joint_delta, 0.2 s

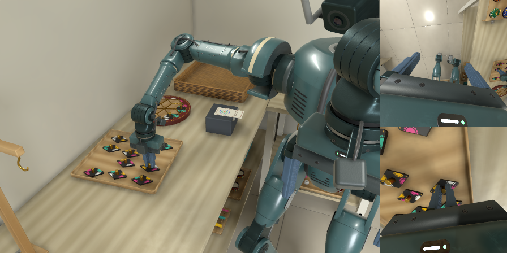R joints 65 92 -90 106 -97 65 -4, 327 -486 27, 0 -1 -100, -35 94 -1, 11. L joints 136 18 -124 62 -45 98 -145, 516 152 426, 0 0 -100, 0 -100 0, 110. Torso joints 352. Base. Camera 832 207 749, -60 -57 -56, -67 74 -4

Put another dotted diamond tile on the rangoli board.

R507511511509506516496489 L500501500501500500500500 B500500500
